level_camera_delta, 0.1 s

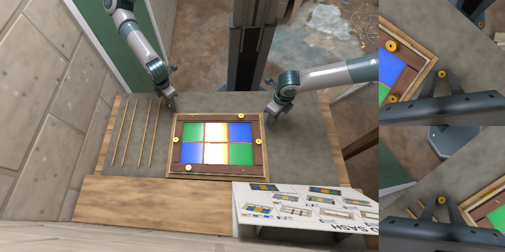R -210 843 556, 0 100 0, 65 0 -76, 35. L 266 844 436, 0 100 0, 76 0 65, 35. Base. Camera 881, -12 89 45, 99 13 0

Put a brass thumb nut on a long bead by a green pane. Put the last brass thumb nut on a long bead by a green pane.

R500500500 L500500500 B500500500
